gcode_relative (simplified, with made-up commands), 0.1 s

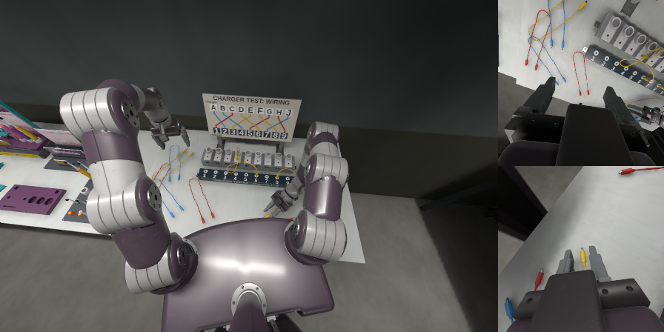R 242 -150 52, -31 65 -69, 90 43 0, 32. L 519 231 335, 0 0 -100, 0 -100 0, 94. Base. Camera 11 -11 906, 52 -8 -85, -15 -99 0

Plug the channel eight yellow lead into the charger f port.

T1 G91 G1 X-0.3 Y-0.3 Z-1.0
